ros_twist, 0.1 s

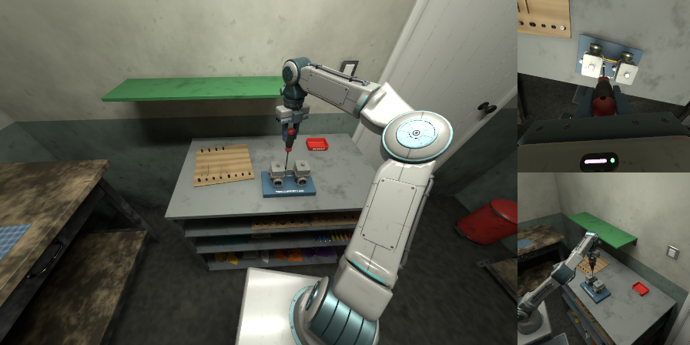R 578 117 286, -5 -3 -100, 49 -87 0, 31. Camera 3 160 672, 69 9 -72, 13 -99 0

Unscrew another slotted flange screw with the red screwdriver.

twist: {linear: {x: 0.005, y: -0.006, z: 0.023}, angular: {x: 0.00, y: 0.00, z: -1.18}}
gripper: {position: 0.023}
